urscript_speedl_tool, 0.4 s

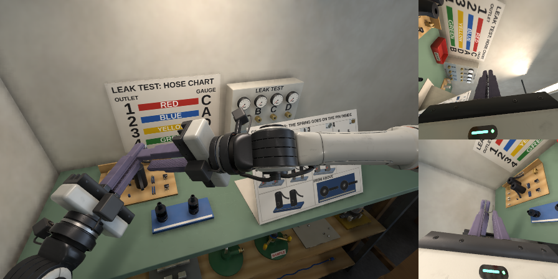R -127 271 319, -86 37 35, 42 91 6, 24. L -157 269 350, 29 -16 94, -42 -91 -3, 4. Base. Camera 557, 0 56 83, 100 0 0

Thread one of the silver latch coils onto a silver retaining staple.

speedl(in_tool([0.005, 0.002, 0.001, 0.02, -0.01, -0.05]), a=5) # right
rq_move(218) # right
speedl(in_tool([0.000, 0.000, 0.000, 0.00, 0.00, 0.00]), a=5) # left
rq_move(243) # left
set_base([0.000, 0.000, 0.000])
